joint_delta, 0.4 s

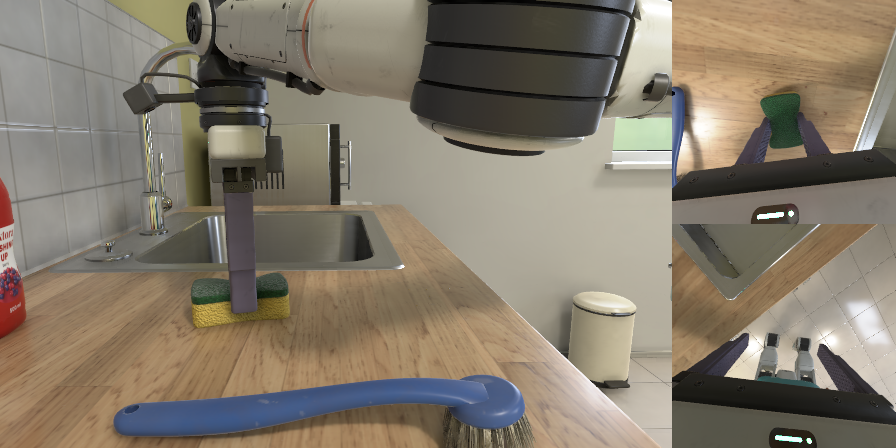R joints 126 0 -90 78 -55 97 -100, 366 68 1104, 0 0 -100, 0 -100 0, 128. L joints 82 75 -69 86 -93 103 -110, 438 502 934, 0 0 -100, 86 -50 0, 48. Torso joints 309. Camera 50 750 1085, 70 -70 -18, -71 -71 -1

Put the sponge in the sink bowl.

R500499502498499502499500 L564412469401483527489498 T499
